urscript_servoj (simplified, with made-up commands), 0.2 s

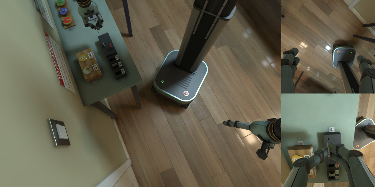R joints -37 72 104 65 -55 -128, 301 -486 133, 4 4 -100, -80 60 0, 0, tips 0 -5 145, 12 7 146, -12 7 146. L joints 13 18 101 19 -114 94, 471 325 221, 0 0 -100, 0 -100 0, 126, tips 0 75 145, 12 -74 147, -12 -74 147. Torso joints 945. Base. Camera 668 32 863, -21 -18 -96, -49 87 -5
right: servoj([-0.6521, 1.2498, 1.8212, 1.1277, -0.9684, -2.2406])
right: rq_move(255)
right: set_thumb([0.000, -0.005, 0.145])
right: set_index([0.012, 0.007, 0.146])
right: set_middle([-0.012, 0.007, 0.146])
left: servoj([0.2311, 0.3122, 1.7644, 0.3336, -1.9863, 1.6356])
left: rq_move(0)
left: set_thumb([0.000, 0.075, 0.145])
left: set_index([0.012, -0.074, 0.147])
left: set_middle([-0.012, -0.074, 0.147])
set_torso([0.945])
set_base([0.000, 0.000, 0.0000])

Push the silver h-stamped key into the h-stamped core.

right: servoj([-0.6604, 1.2629, 1.8239, 1.1392, -0.9577, -2.2359])
right: set_thumb([0.000, 0.024, 0.125])
right: set_index([0.012, -0.017, 0.133])
right: set_middle([-0.012, -0.017, 0.133])
left: servoj([0.2300, 0.3130, 1.7671, 0.3348, -1.9871, 1.6367])
set_base([0.000, 0.000, 0.0001])
